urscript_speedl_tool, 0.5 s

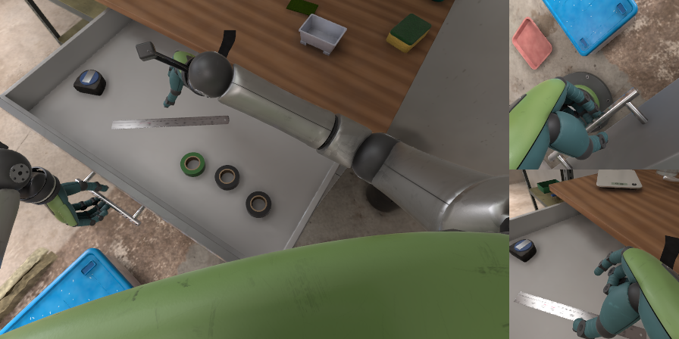R -196 517 430, -56 83 -1, -2 0 100, 47, tips 16 4 124, 15 89 124, 6 44 74, -10 41 65, -22 39 59. L -365 629 204, 49 75 44, 42 -65 64, 17, tips 15 -28 124, 21 -59 126, 4 -61 125, -12 -62 122, -28 -63 109. Camera 1427, 0 92 40, 100 0 0

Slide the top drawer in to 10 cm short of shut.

speedl(in_tool([-0.025, -0.135, -0.179, 0.00, 0.18, 0.00]), a=5) # right
rq_move(128) # right
set_thumb([0.000, 0.000, 0.000]) # right
set_index([0.000, 0.000, 0.000]) # right
set_middle([0.000, 0.000, 0.000]) # right
set_ring([0.000, 0.000, 0.000]) # right
set_little([0.000, 0.000, 0.000]) # right
speedl(in_tool([0.000, 0.000, 0.000, 0.00, 0.00, 0.00]), a=5) # left
rq_move(237) # left
set_thumb([0.000, -0.015, 0.000]) # left
set_index([0.000, -0.002, -0.001]) # left
set_middle([0.000, 0.000, 0.000]) # left
set_ring([0.000, 0.000, 0.000]) # left
set_little([0.000, 0.016, 0.000]) # left
